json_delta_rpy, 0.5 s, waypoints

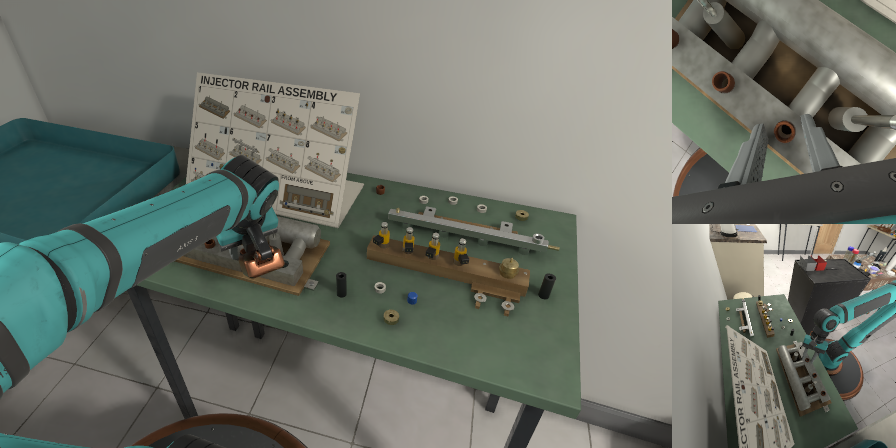R 333 246 56, 7 42 -91, 98 -18 0, 36. Camera 50 -420 671, 48 62 -62, 78 -63 -3

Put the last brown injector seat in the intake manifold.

{"arm": {"position": {"x": 0.0, "y": 0.0, "z": 16.0}, "rotation": {"roll": -6.6, "pitch": 1.2, "yaw": 0.0}}}
